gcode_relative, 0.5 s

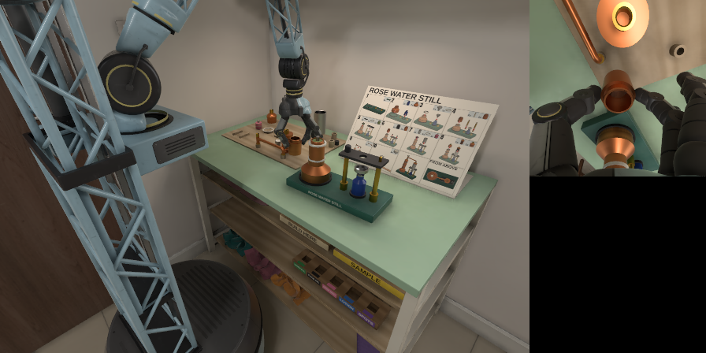R 579 -99 846, 2 -1 -100, 87 -50 2, 47, tips 0 -36 176, 30 95 176, 0 34 178, -30 97 176. Base. Camera -203 -708 1285, 60 61 -52, 69 -73 -5

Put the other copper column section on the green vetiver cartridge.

G91 G1 X-28.8 Y-55.3 Z82.1 A0.0 B0.0 C0.0 S31.9
